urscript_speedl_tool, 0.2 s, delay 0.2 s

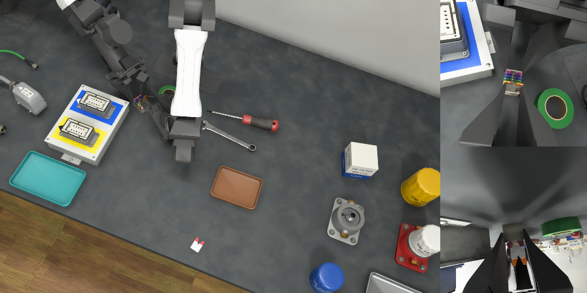R -129 975 651, 53 67 -52, 69 1 72, 26. L -94 943 615, -49 69 53, 72 -2 69, 21. Camera 998, 10 88 46, 99 -11 0

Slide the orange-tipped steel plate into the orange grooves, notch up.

speedl(in_tool([0.000, 0.000, 0.000, 0.00, 0.00, 0.00]), a=5) # right
rq_move(200) # right
speedl(in_tool([-0.009, 0.001, 0.010, 0.00, 0.00, 0.00]), a=5) # left
rq_move(197) # left
